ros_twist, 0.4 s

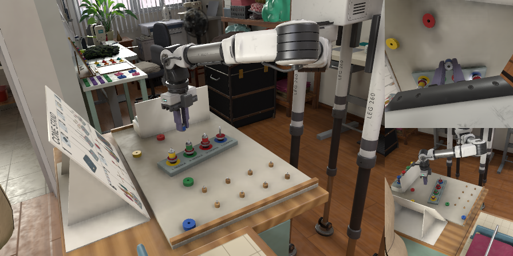R 661 -141 82, 1 -1 -100, -97 -24 0, 18. Base. Camera 1040 666 501, -41 -80 -44, -86 50 -10

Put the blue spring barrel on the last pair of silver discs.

twist: {linear: {x: -0.160, y: 0.126, z: 0.058}, angular: {x: -0.01, y: -0.01, z: 0.03}}
gripper: {position: 0.000}
cmd_vel: {linear: {x: 0.000, y: 0.000}, angular: {z: 0.000}}
